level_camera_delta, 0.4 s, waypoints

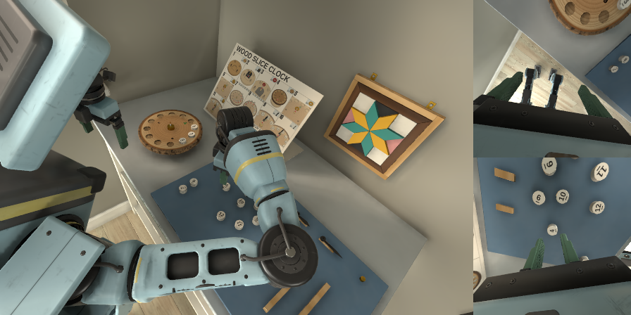R 36 555 440, -1 100 1, -38 0 -93, 33. L -301 462 473, 0 100 0, 91 0 -41, 110. Base. Camera 624, 9 73 68, 99 -12 0

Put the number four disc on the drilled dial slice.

R505517496500498499500 L500501501500500500500 B500500500
